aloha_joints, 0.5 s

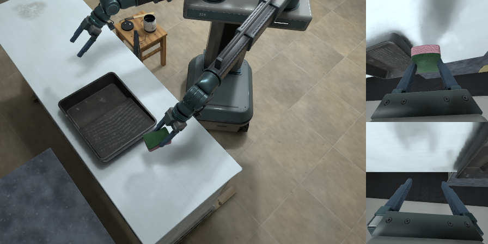R joints 56 38 58 0 -42 0, 424 -732 958, 41 -62 -67, 83 55 0, 80. L joints -30 176 197 19 -61 -34, 788 -333 920, 28 -49 -83, 86 51 -1, 51. Torso joints 628. Camera 1248 -258 1921, -47 1 -88, -9 99 6
[-0.523, 0.176, 0.197, 0.329, -1.060, -0.598, 0.63, 0.984, 0.038, 0.058, -0.001, -0.728, 0.001, 1.00, 0.628]

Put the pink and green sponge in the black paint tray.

[-0.593, 0.176, 0.197, 0.287, -1.034, -0.510, 0.61, 0.984, 0.038, 0.058, 0.000, -0.728, 0.000, 1.00, 0.628]
